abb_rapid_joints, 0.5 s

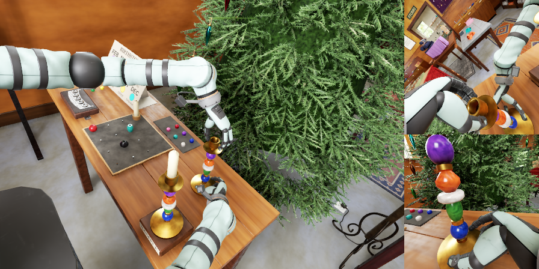R joints 37 7 -22 47 84 -32 10, 579 -10 16, 2 80 -60, 100 -1 2, 38, tips 21 4 104, 18 74 106, 5 37 61. L joints 73 21 -49 54 107 -79 -15, 579 0 212, 0 1 -100, -28 96 1, 34, tips 13 -17 105, 21 -63 106, 5 -63 105. Torso joints 360. Base. Camera 172 -323 662, 56 52 -64, 76 -63 15
T_ROB_R: MoveAbsJ [36.7,7.3,-22.1,47.4,83.6,-32.1,9.9], vmax, fine, tool0;
T_ROB_R: g_MoveTo 38.4;
T_ROB_R: Set_thumb [20.7,4.2,104.1];
T_ROB_R: Set_index [17.9,73.7,105.6];
T_ROB_R: Set_middle [5.3,36.7,61.4];
T_ROB_L: MoveAbsJ [72.8,21.4,-48.7,54.1,107.1,-79.4,-14.7], vmax, fine, tool0;
T_ROB_L: g_MoveTo 34.0;
T_ROB_L: Set_thumb [13.2,-16.7,104.6];
T_ROB_L: Set_index [20.5,-63.5,105.6];
T_ROB_L: Set_middle [5.3,-63.2,105.2];
Set_torso [360.2];
Set_base [0.0,0.0,0.0];

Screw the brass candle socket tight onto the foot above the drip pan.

T_ROB_R: MoveAbsJ [37.5,6.6,-22.0,44.5,84.2,-32.2,8.5], vmax, fine, tool0;
T_ROB_R: g_MoveTo 35.2;
T_ROB_R: Set_thumb [13.0,7.2,104.4];
T_ROB_R: Set_index [12.6,72.5,105.5];
T_ROB_R: Set_middle [5.3,36.7,60.6];
T_ROB_L: MoveAbsJ [74.7,26.0,-62.9,76.7,70.9,-83.4,78.1], vmax, fine, tool0;
T_ROB_L: g_MoveTo 35.5;
T_ROB_L: Set_thumb [12.3,-15.9,104.6];
T_ROB_L: Set_index [20.5,-62.7,105.5];
T_ROB_L: Set_middle [5.3,-63.3,105.2];
Set_base [0.1,0.0,0.0];
